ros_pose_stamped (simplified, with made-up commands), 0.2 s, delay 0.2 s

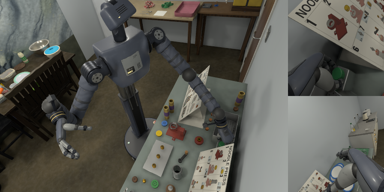R 401 -439 1384, 70 57 -44, 63 -77 1, 96, tips 15 -12 123, 21 106 124, 4 106 125, -13 107 122, -28 104 102. L 681 199 893, 0 1 -100, -96 28 0, 19, tips 16 -23 124, 14 -70 125, 7 -43 67, -10 -40 60, -21 -40 54. Base. Camera 850 -358 1963, -59 31 -74, 60 78 -15
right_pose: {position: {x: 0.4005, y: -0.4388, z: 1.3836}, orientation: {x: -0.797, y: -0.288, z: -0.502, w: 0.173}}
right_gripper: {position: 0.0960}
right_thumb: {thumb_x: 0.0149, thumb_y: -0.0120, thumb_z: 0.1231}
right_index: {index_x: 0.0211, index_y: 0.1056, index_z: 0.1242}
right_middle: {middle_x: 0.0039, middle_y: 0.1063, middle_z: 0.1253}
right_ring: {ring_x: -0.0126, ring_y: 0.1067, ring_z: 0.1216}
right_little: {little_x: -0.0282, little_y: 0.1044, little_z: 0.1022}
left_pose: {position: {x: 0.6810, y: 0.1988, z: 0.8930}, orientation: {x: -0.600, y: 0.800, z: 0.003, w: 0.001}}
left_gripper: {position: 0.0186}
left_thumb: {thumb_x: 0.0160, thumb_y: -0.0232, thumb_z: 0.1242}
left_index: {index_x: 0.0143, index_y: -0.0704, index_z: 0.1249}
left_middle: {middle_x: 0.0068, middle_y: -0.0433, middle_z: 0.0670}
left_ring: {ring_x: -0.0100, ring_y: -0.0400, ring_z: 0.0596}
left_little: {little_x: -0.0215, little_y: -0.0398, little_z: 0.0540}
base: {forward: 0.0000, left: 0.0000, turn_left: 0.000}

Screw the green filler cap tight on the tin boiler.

right_pose: {position: {x: 0.4005, y: -0.4384, z: 1.3836}, orientation: {x: -0.797, y: -0.288, z: -0.502, w: 0.173}}
left_pose: {position: {x: 0.6810, y: 0.1990, z: 0.8935}, orientation: {x: -0.662, y: 0.750, z: 0.001, w: -0.001}}
left_gripper: {position: 0.0235}
left_thumb: {thumb_x: 0.0164, thumb_y: -0.0192, thumb_z: 0.1244}
left_index: {index_x: 0.0142, index_y: -0.0738, index_z: 0.1252}
left_middle: {middle_x: 0.0068, middle_y: -0.0432, middle_z: 0.0679}
left_ring: {ring_x: -0.0100, ring_y: -0.0400, ring_z: 0.0604}
left_little: {little_x: -0.0215, little_y: -0.0398, little_z: 0.0554}
